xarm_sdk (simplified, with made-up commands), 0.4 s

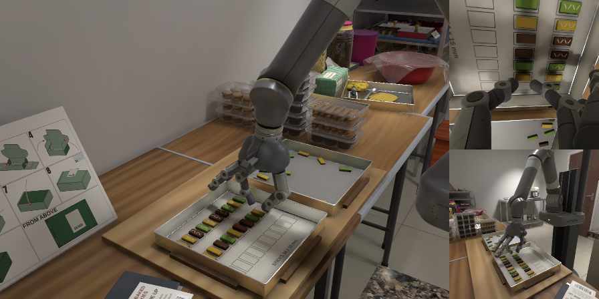R 489 208 56, 10 1 -99, 98 15 10, 20, tips 0 -22 176, 30 115 164, 0 21 178, -30 115 165. Camera -60 897 608, 63 -65 -43, -72 -69 -1
arm.set_servo_cartesian([489.5, 207.6, 56.3, 174.2, 0.2, 98.5])
arm.set_gripper_position(110)
arm.move_thumb(0.0, -22.4, 175.9)
arm.move_index(30.3, 115.4, 164.3)
arm.move_middle(0.0, 20.6, 177.8)
arm.move_ring(-30.3, 114.9, 165.1)

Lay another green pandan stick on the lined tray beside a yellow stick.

arm.set_servo_cartesian([481.5, 127.5, 100.3, 175.5, 0.0, 102.7])
arm.set_gripper_position(140)
arm.move_thumb(0.0, -25.6, 176.0)
arm.move_index(30.3, 125.3, 156.3)
arm.move_middle(0.0, 23.3, 177.9)
arm.move_ring(-30.3, 124.5, 157.2)
